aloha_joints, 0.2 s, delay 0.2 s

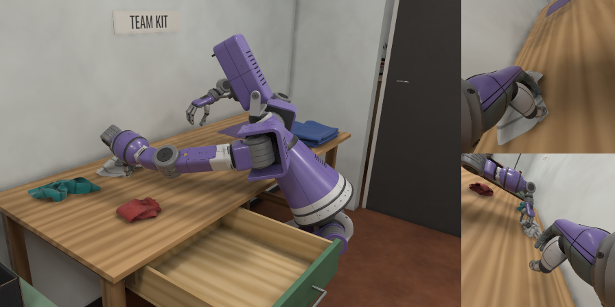R joints 136 95 -80 120 113 -57 -17, 454 -297 968, 20 17 -97, 72 64 26, 31, tips 15 24 124, 21 70 125, 4 70 125, -12 70 122. L joints 112 9 -55 43 90 -79 -59, 663 -5 816, 1 -5 -100, -9 99 -5, 30, tips 15 -24 125, 21 -70 126, 4 -69 125, -12 -70 122. Torso joints 264. Base. Camera -69 1446 1491, 19 -92 -35, -98 -21 3
[1.951, 0.152, -0.953, 0.749, 1.562, -1.373, -1.026, 0.31, 0.015, -0.024, 0.125, 0.021, -0.070, 0.126, 0.004, -0.069, 0.125, -0.012, -0.070, 0.122, 2.375, 1.659, -1.389, 2.103, 1.978, -1.000, -0.290, 0.33, 0.015, 0.024, 0.124, 0.021, 0.070, 0.125, 0.004, 0.070, 0.125, -0.012, 0.070, 0.122, 0.264, 0.000, 0.000, 0.000]

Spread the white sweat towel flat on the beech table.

[1.946, 0.149, -0.953, 0.740, 1.564, -1.370, -1.036, 0.17, 0.015, -0.031, 0.125, 0.021, -0.061, 0.126, 0.004, -0.062, 0.125, -0.012, -0.062, 0.122, 2.375, 1.657, -1.389, 2.101, 1.978, -1.000, -0.290, 0.33, 0.015, 0.024, 0.124, 0.021, 0.070, 0.125, 0.004, 0.070, 0.125, -0.012, 0.070, 0.122, 0.264, 0.000, 0.000, 0.000]
